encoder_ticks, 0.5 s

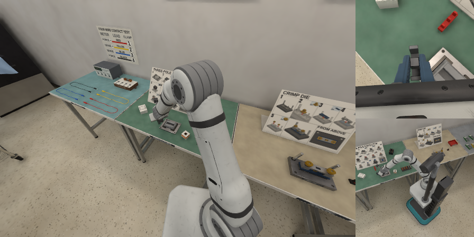R joints -40 32 111 85 -5 100, 556 388 89, 51 32 -80, 54 -84 1, 16. Torso joints 504. Base. Head 9 46. Camera 4 161 687, 69 10 -72, 15 -99 0
1595,2416,3313,3018,1992,3184,16,504,0,0,2048,2145,2573

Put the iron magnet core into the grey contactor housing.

1617,2408,3322,2958,2032,3188,8,504,0,0,2048,2145,2573
